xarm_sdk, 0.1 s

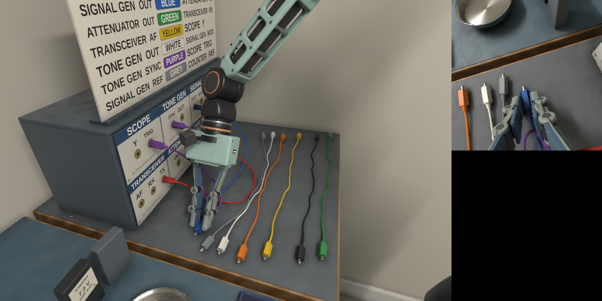R 541 187 24, -13 47 -87, 96 27 0, 15. Camera 235 477 440, 54 -67 -51, -79 -62 -3
arm.set_servo_cartesian([540.6, 186.8, 23.8, 180.0, -29.4, 105.7])
arm.set_gripper_position(89)

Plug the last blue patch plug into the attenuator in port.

arm.set_servo_cartesian([539.8, 187.3, 22.8, 179.6, -29.1, 105.3])
arm.set_gripper_position(0)
